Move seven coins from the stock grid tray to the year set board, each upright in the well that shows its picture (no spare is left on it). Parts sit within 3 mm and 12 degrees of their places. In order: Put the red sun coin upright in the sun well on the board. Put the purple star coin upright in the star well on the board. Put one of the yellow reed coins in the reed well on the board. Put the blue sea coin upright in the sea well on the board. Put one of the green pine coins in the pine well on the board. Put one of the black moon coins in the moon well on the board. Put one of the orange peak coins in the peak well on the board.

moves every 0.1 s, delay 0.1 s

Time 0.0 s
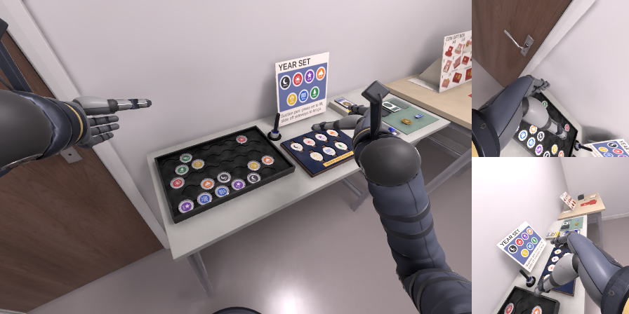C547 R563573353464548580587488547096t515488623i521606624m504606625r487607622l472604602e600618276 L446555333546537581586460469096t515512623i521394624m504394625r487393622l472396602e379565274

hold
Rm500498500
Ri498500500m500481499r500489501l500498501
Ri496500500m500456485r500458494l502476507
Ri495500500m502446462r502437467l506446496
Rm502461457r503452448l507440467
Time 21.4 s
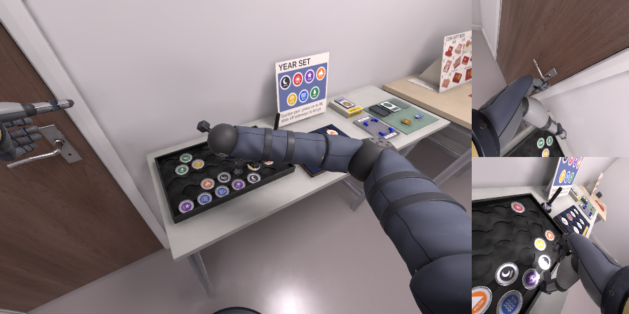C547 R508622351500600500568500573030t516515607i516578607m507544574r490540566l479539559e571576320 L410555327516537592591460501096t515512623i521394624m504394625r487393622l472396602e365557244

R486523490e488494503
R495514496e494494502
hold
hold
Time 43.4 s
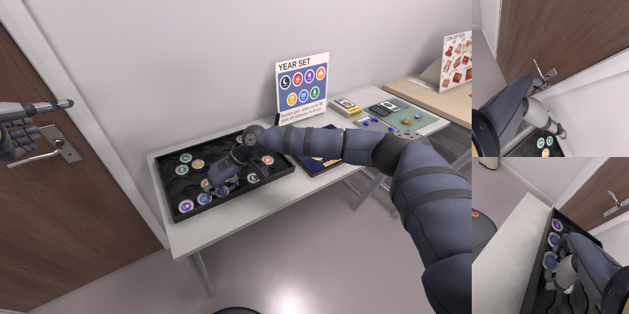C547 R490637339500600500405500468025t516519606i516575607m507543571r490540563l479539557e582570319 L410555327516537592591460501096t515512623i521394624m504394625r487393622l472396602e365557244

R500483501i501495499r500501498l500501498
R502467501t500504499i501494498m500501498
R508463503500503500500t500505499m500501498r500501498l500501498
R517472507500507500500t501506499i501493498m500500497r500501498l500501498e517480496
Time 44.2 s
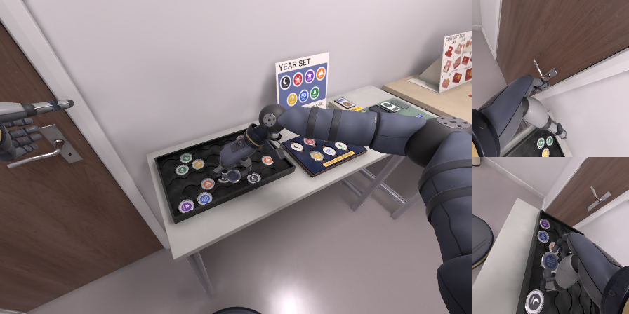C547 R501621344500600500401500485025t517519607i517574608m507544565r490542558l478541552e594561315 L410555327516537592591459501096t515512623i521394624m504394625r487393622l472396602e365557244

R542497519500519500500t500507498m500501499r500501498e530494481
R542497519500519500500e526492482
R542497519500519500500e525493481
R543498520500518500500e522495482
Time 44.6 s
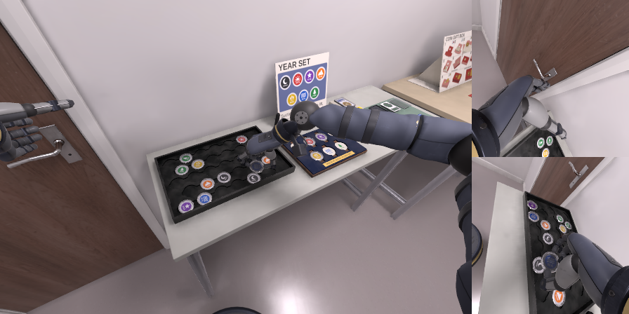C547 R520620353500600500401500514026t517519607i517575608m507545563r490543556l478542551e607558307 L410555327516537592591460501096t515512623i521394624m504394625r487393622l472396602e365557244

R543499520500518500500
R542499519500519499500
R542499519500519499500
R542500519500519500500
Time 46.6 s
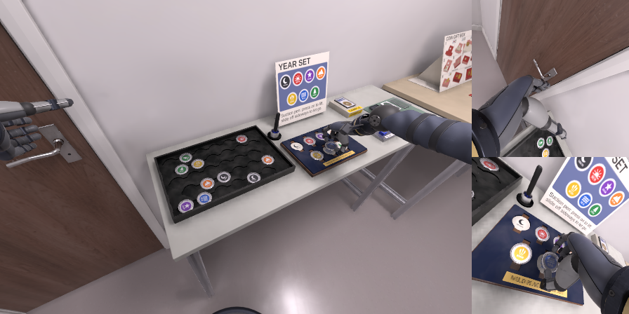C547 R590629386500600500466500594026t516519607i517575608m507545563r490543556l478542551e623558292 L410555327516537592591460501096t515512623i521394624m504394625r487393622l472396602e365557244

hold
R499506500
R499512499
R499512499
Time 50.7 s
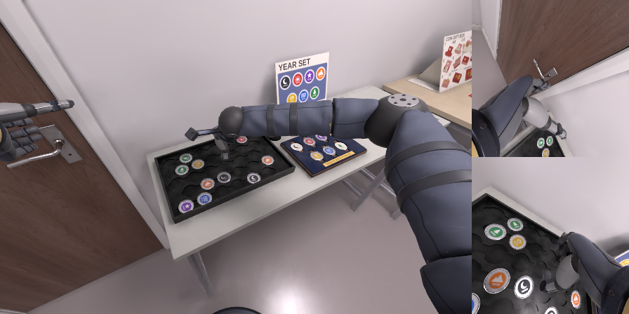C547 R485620368501600500468500595030t516516607i516578608m507544574r490540566l478539560e569554323 L410555327516537592591460501096t515512623i521394624m504394625r487393622l472396602e365557244

R446503491e450506500
R447503491e449507497
R454510493e457514494
R467522495e468529493
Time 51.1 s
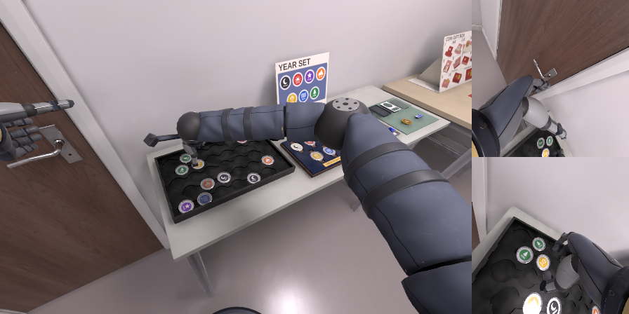C547 R461622363501600499468501595030t516516607i516578608m507544574r490540566l478539560e547557323 L410555327516537592591460501096t515512623i521394624m504394625r487393622l472396602e365557244

R482523497e482530494
R495515499e496522496
hold
R502501500
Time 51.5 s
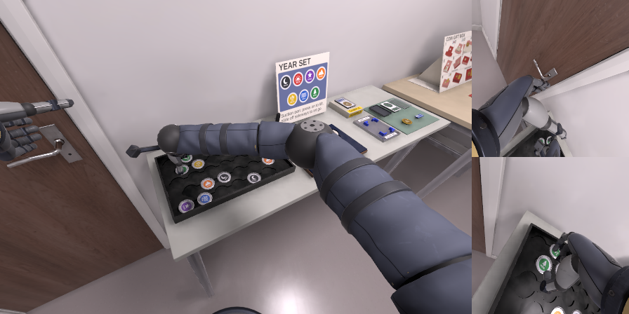C547 R451629362501600500468501595030t516516607i516578608m507544574r490540566l478539560e538567320 L410555327516537591591459501096t515512623i521394624m504394625r487393622l472396602e366557244

hold
hold
hold
R500508500e500511498
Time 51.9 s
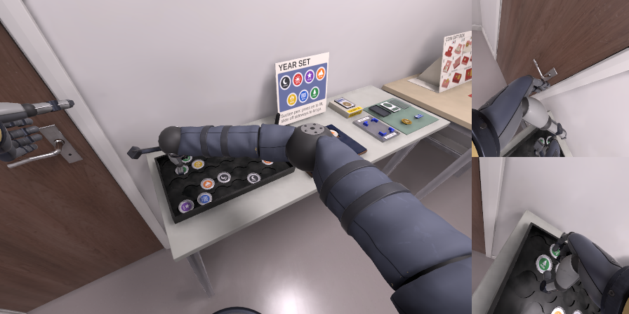C547 R452630362501600500468500595030t516516607i516578608m507544574r490540566l478539560e538568320 L410555327516537592591460501096t515512623i521394624m504394625r487393622l472396602e365557244

R501515499e501521496
R501517499e500520496
R500513500e500515496
R499509499e499511497
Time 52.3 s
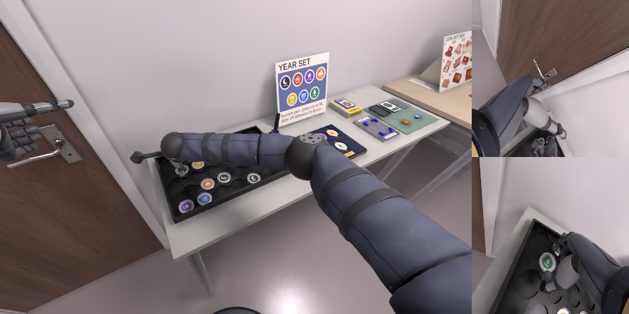C547 R452635362501600500468500595030t516516607i516578608m507544574r490540566l478539560e538574319 L410555327516537592591460501096t515512623i521394624m504394625r487393622l472396602e365557244

R500506500e499507498
Re501506498
hold
Rt500499500
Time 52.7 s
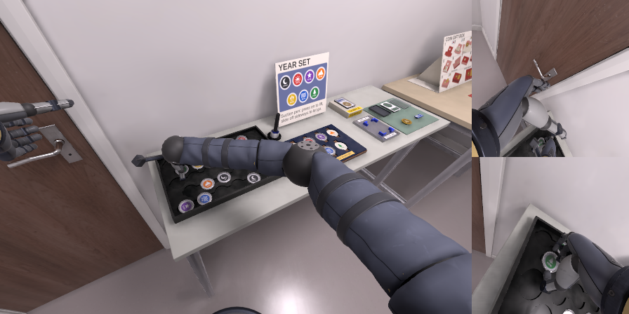C547 R451637362500600500468500595030t516516607i516578608m507544574r490540566l478539560e537578318 L410555327516537592591460501096t515512623i521394624m504394625r487393622l472396602e365557245

hold
Rt500502499i500496500
Rt501505499i501495500
Ri501495500
Rt501504500i501495500
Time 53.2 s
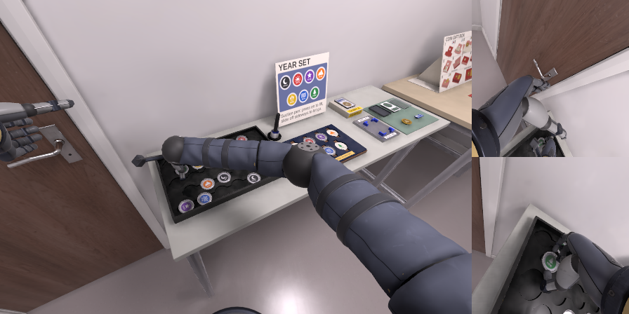C547 R451637362500600500468500595026t516518606i516575607m507544574r490540566l478539560e538578318 L410555327516537592591460501096t515512623i521394624m504394625r487393622l472396602e365557244

Rt500501500i500499500
Rt499503499i500496499m500500498r500500498l501500498
Rt500506498i501494498m500500497r500500497
Rm500500497r500500497l501500497
Rt500506499m500500497r500500497
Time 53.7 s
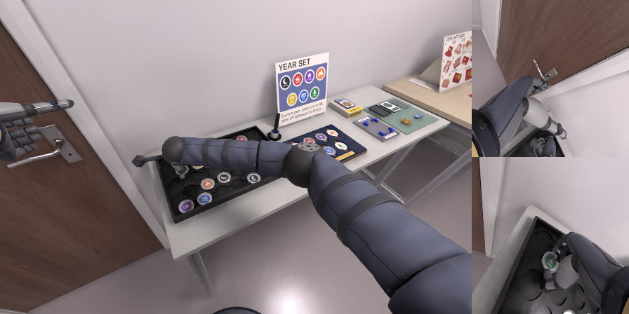C547 R452637362500600500468500595025t517519607i517575607m507544572r490540564l479540558e538578318 L410555327516537592591460501096t515512623i521394624m504394625r487393622l472396602e365557244

Rm500500497r500500497l500500498
Rm500500497r500500497l500500498
R500498500
R501492500m500500497r500500497l500501498
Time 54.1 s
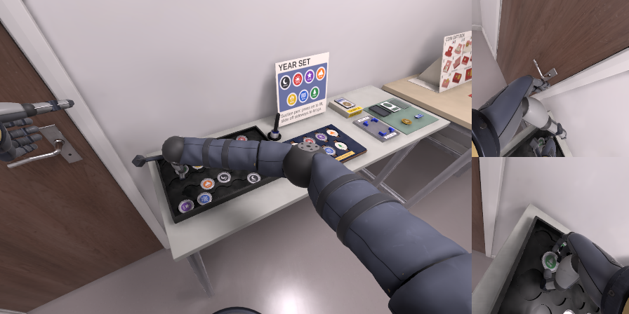C547 R452637362500600500468500595025t516519607i517575607m507544568r490540561l479540555e538578318 L410555327516537592591460501096t515512623i521394624m504394625r487393622l472396602e365557244

R501476500
R505463501m500500497r500501497l500501498
R519465503500499500500e522480509
R536475506500498500500m500501498l500501498e538486509
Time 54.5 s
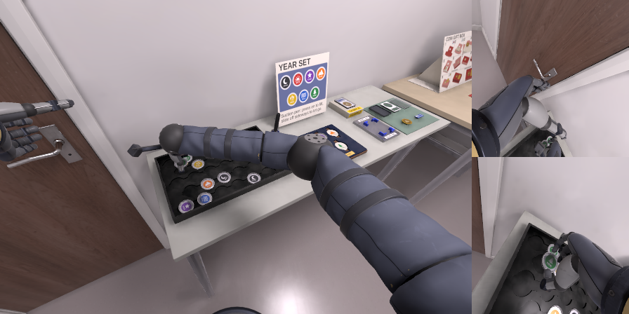C547 R453626362500600500467500595025t516519607i517575607m507544565r490541557l478541553e540574319 L410555327516537592591459501096t515512623i521394624m504394625r487393622l472396602e365557244

R547487509500497500500r499501499e548493506
R552494511499496500500e552496502
R553497511499496500500e551496499
R552496510500496500500r500502499
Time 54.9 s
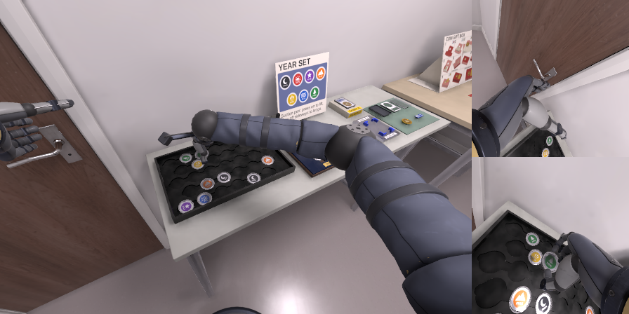C547 R474621366500600500463500593026t516519607i517575607m507545563r490542556l478542551e559570322 L410555327516537591591460501096t515512623i521394624m504394625r487393622l472396602e365557244

R552497509500496500500
R552497509499496500500
R553497510499496500500
R553497511500497500500e542495485
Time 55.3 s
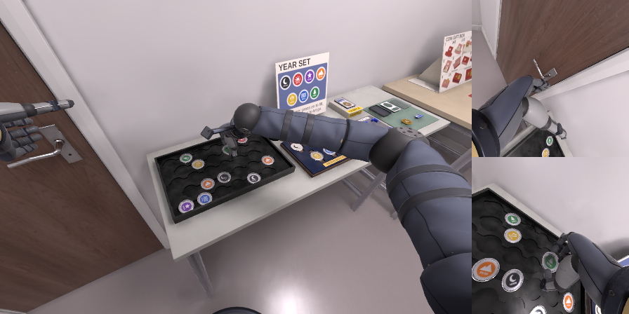C547 R497619371500600500457500590026t516519607i517575607m507545563r490543556l478542551e580569319 L410555327516537592591460501096t515512623i521394624m504394625r487393622l472396602e365557244

R552497510500497500500e539492484
R552497510500496500500
R552498510499496500500
R552499510499496500500
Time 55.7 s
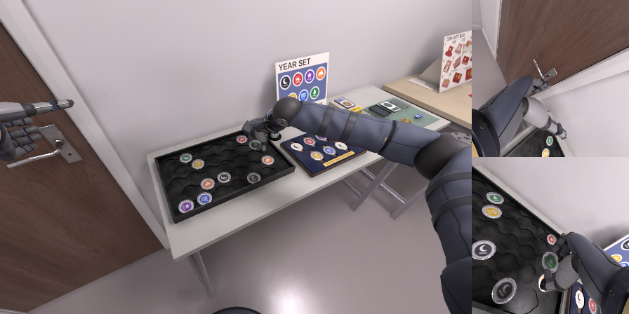C547 R520618376500600500452500588026t516519607i517575607m507545563r490543556l478542551e598567312 L410555327516537592591460501096t515512623i521394624m504394625r487393622l472396602e365557244

R552500510500496499500
R553501510500497499500
R552502510500497500500e521496483
R552503510500496500500e519496483
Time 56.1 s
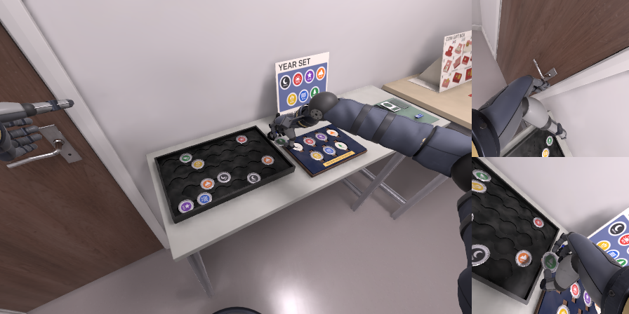C547 R543618381500600500448500585026t516519607i517575607m507545563r490543556l478542551e610566304 L410555327516537592591460501096t515512623i521394624m504394625r487393622l472396602e365557244

R553503510500496500500e516499484
R553503510500497500500
R552503510500496500500
R552503510500496500500
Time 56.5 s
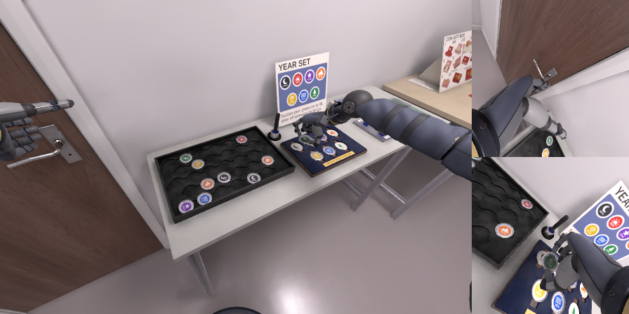C547 R565620386500600500443500582026t516519607i517575607m507545563r490543556l478542551e617566297 L410555327516537592591460501096t515512623i521394624m504394625r487393622l472396602e365557244

R552503510500496500500
R552504510500496499500
R552504510500496499500
R549505509500496500500
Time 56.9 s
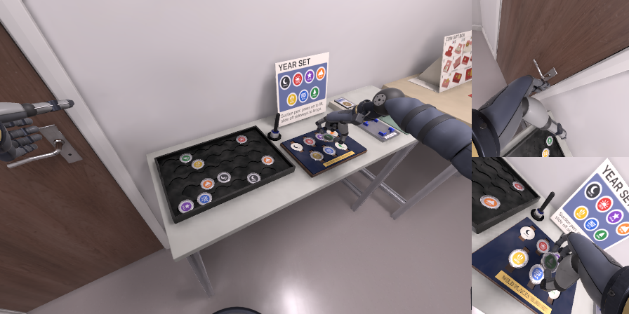C547 R589621391500600500438500579026t516519607i517575607m507545563r490543556l478542551e619568295 L410555327516537591591460501096t515512623i521394624m504394625r487393622l472396602e365557244

R539514507500497500500
R527522505e489506510
R513518503
R504507502
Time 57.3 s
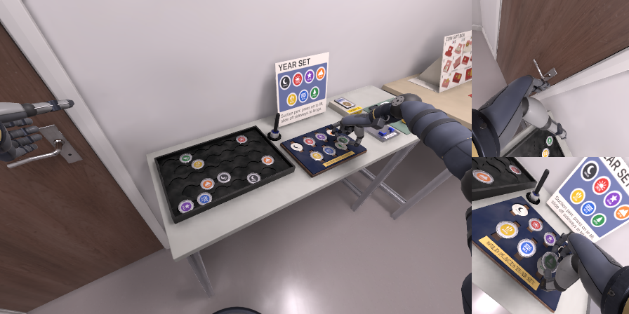C547 R604628393499600500436500576026t516519607i517575607m507545563r490543556l478542551e614571299 L410555327516537592591460501096t515512623i521394624m504394625r487393622l472396602e365557244

R500502500
hold
hold
hold
R500506499
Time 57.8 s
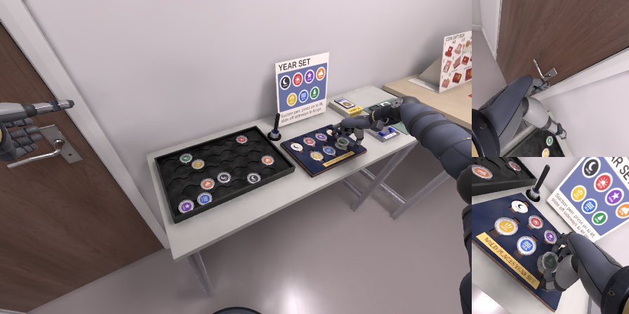C547 R604629394500600500436500577026t516519607i517575607m507545563r490543556l478542551e614571300 L410555327516537592591460501096t515512623i521394624m504394625r487393622l472396602e365557244

R499511499
R499512499
R500510500
R500506500
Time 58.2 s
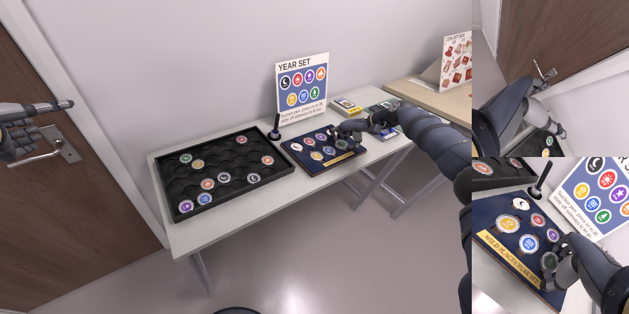C547 R604633393500600500436500577026t516519607i517575607m507545563r490543556l478542551e613573300 L410555327516537591591460501096t515512623i521394624m504394625r487393622l472396602e365557244

hold
hold
Rt501505498i500495499
R500501500500499500500t500502500i500498500
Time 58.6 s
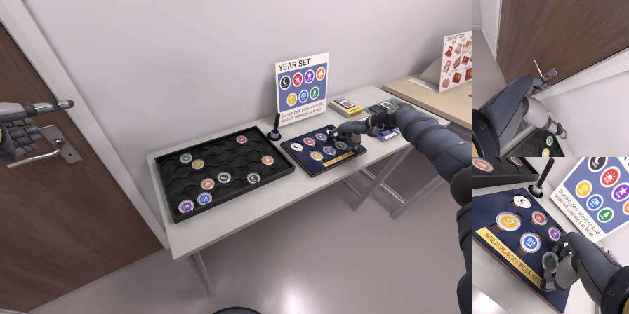C547 R604634394500600500436500577026t516519607i517575607m507545563r490543556l478542551e613574300 L410555327516537592591460501096t515512623i521394624m504394625r487393622l472396602e365557244

Rt499499500i500501500
Rt498498501i500502500
Rt499497501i500503500
Rt500498500
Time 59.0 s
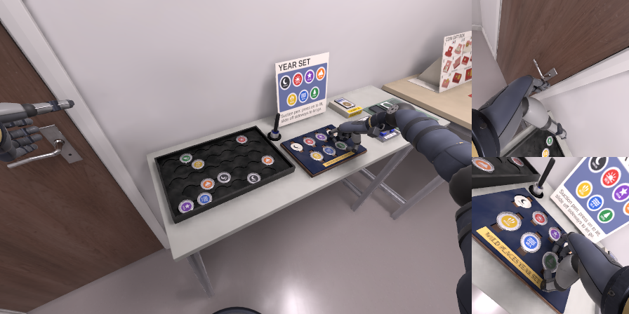C547 R604635394500600500435500576028t515517608i517576607m507545563r490543556l478542551e612574300 L410555327516537592591460501096t515512623i521394624m504394625r487393622l472396602e365557244

hold
Ri500502501
R500500500
R500496500
R499490500i499502500
R496477499m500499503r500498502l500499502
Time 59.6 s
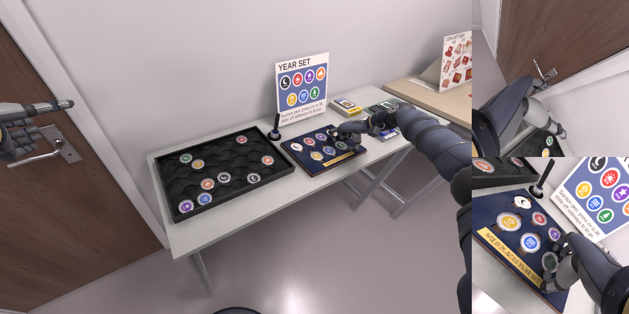C547 R604633393500600500435500576030t516516607i517578608m507545563r490543556l478542551e613573300 L410555327516537592591460501096t515512623i521394624m504394625r487393622l472396602e365557244

R489466496m500499507r500499504l500499503
R474472491m500498507r500498507l501498506
R460484486500501500500i500499500m500500506e515490487
R452493484m500500504r500500504l500500503e512492488
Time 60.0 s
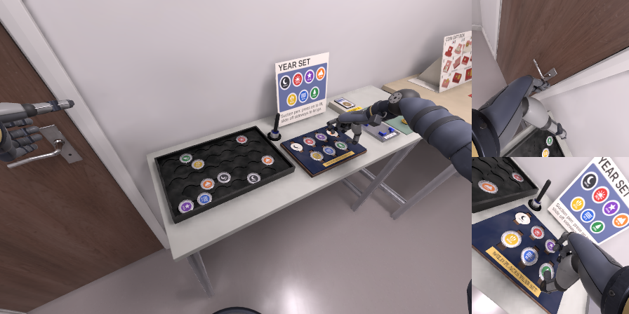C547 R595622391500600500435500576030t516516607i516579607m507543570r490541561l478540556e617569297 L410555327516537592591460501096t515512623i521394624m504394625r487393622l472396602e365557244

R451496484r500500502l500500502e507495493
R450497484m500500502r500500502e503497497
R450497483e501497499
R450496483r500500501l501500501e498498503
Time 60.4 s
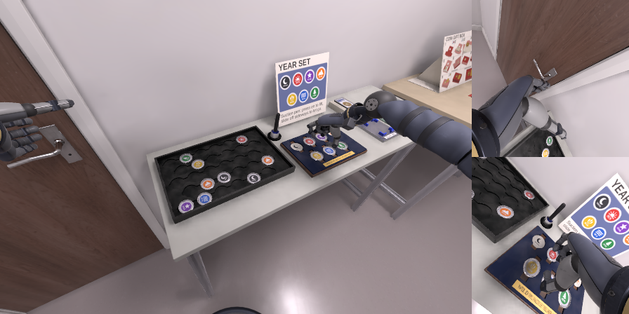C547 R574620383500600500436500577029t516516607i516578607m507543574r490541565l478539558e621566293 L410555327516537592591460501096t515512623i521394624m504394625r487393622l472396602e365557244

R451497484r500499501e496498505
R450498484500501500500
R450499484
R451500484
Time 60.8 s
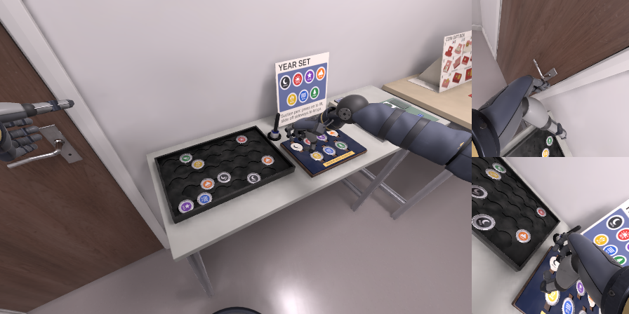C547 R552619376501600500436500577030t516516607i516578607m507543574r490540566l479539559e619565295 L410555327516537592591460501096t515512623i521394624m504394625r487393622l472396602e365557244

R451500483
R450501483
R450503484e480502518
R450503484e477503519
